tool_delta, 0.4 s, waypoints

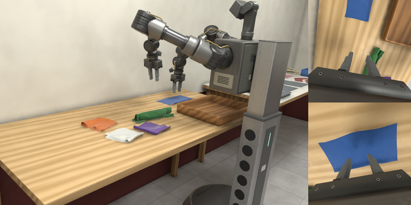R 194 474 1955, 0 100 0, 68 0 74, 49. L 24 344 1700, 14 98 16, 74 0 -68, 39. Base. Camera 1346, 2 28 96, 100 -7 0

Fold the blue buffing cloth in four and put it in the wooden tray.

R503502559500500498500 L500500500 B500500500
